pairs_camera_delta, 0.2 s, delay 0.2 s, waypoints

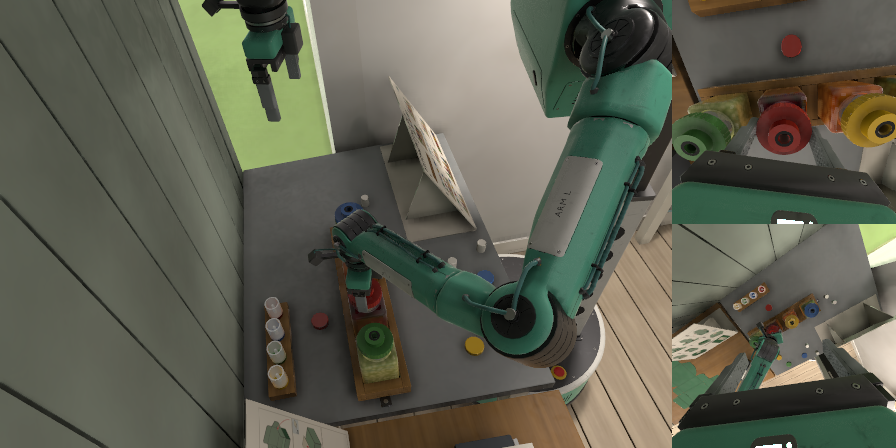R -87 -222 802, 12 65 75, 22 -76 61, 110. L 65 151 1071, 13 64 76, 16 -76 62, 73. Base. Camera 1062, -13 -65 -75

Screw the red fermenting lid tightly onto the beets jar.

R: position x=+0 y=+0 z=+0 | L: position x=-1 y=+2 z=+1 rotation rx=+1.0 ry=+7.1 rz=+8.1 grip=-14 | base forward=-1 left=+0 turn_left=+0.0
